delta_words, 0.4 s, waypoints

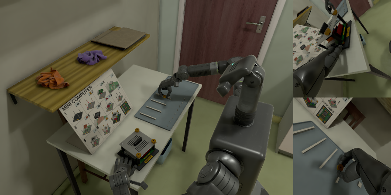R 121 951 1175, 0 100 0, -95 0 32, 16, tips 15 30 124, 23 62 125, 7 60 125, -9 40 61, -21 40 55. L -111 1000 588, -18 98 10, -15 7 -99, 30, tips 55 -104 74, 27 -143 97, 4 -153 102, -18 -145 97, -40 -123 85. Base. Camera 990, 0 64 77, 100 0 0

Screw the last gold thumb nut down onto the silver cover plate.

R up 8 ccw 1 close 15t501510498i499495499m500495498r500500499l500501497 L right 1 down 13 near 7 tipnear 4 tipright 1 close 14t501500500i502509509m501513512r500500500l500501500 B500500500
